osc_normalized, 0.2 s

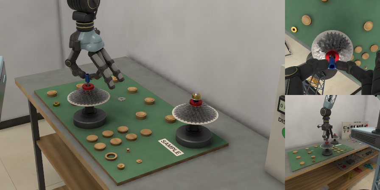R 432 364 187, 0 0 -100, 82 -58 0, 13, tips 0 -20 157, 30 114 166, 0 16 160, -30 106 171. Camera 300 -976 740, 22 88 -42, 97 -24 1

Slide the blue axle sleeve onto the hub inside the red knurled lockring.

[-0.001, 0.002, -0.060, 0.000, 0.000, 0.000, 1.00, 0.000, 0.000, 0.000, 0.000, 0.000, 0.000, 0.000, 0.000, 0.000, 0.000, 0.000, 0.000]
